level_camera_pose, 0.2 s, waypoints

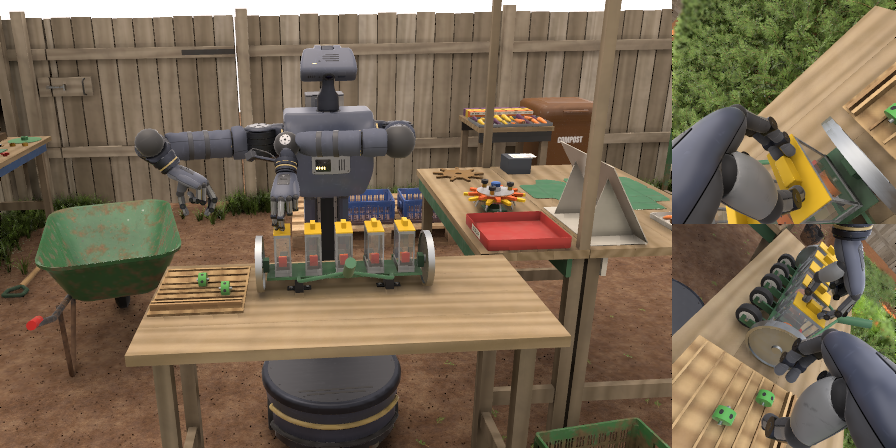R -388 525 1639, 0 100 0, 100 0 7, 42, tips 15 18 124, 24 75 125, 6 75 125, -10 40 66, -21 39 60. L -159 559 1625, 1 100 0, 5 0 100, 33, tips 15 -22 124, 24 -68 125, 7 -72 125, -10 -43 56, -22 -42 51. Base. Camera 750, 0 33 94, 100 1 0
R403631660500600500600500507042t500500500i500500500m500500500r500500500l500500500 L460640656501600500505500600033t500500500i500500500m500500500r500500500l500500500 B500500500

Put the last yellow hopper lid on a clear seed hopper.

R403631660500600500600500507041t500499500l500500499 L460638656501600500505500600064t500519500i500479501m500482500r500502504l501503504
